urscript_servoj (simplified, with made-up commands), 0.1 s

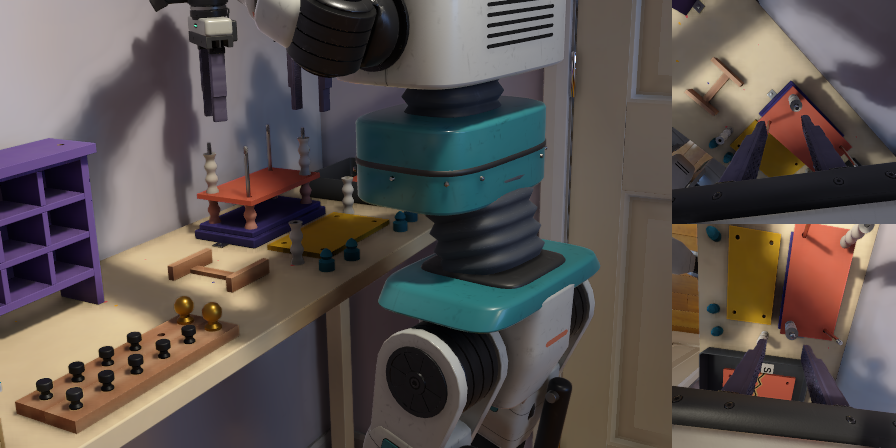R joints 92 39 -82 89 91 -99 -50, 510 -207 224, 1 0 -100, 99 17 1, 52. L joints 114 0 -118 59 124 -81 113, 544 4 239, 1 0 -100, 89 -45 1, 52. Torso joints 394. Base. Camera -673 1049 510, 64 -71 -29, -75 -66 -4
right: servoj([1.6115, 0.6824, -1.4269, 1.5487, 1.5965, -1.7355, -0.8693])
right: rq_move(152)
left: servoj([1.9811, -0.0059, -2.0558, 1.0211, 2.1707, -1.4054, 1.9794])
left: rq_move(152)
set_torso([0.394])
set_base([0.000, 0.000, 0.0000])

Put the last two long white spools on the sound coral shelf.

right: servoj([1.6123, 0.7559, -1.4194, 1.6194, 1.6103, -1.7472, -0.8700])
left: servoj([2.0509, 0.0901, -2.0562, 1.3241, 2.1635, -1.3159, 2.1027])
